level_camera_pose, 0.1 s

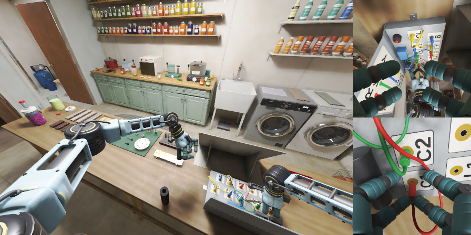R 425 656 196, 21 97 -15, 51 2 86, 27, tips 19 -22 131, 19 22 131, -19 9 128, -19 -9 128. L 79 499 360, 52 80 -32, 52 0 86, 24, tips 19 20 109, 19 -20 109, -19 -20 109, -19 20 109. Base. Camera 728, 0 59 81, 100 0 0
R606664299521597485551502586027t500500500i500500500m500500500r500500500 L520625340552580468552500586024t500500500i500500500m500500500r500500500 B500500500

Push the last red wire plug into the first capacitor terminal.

R606664299521597485550502586027m500493497r500507497 L520625340552580468552500585024t500499500i500500501m500500499r500499500
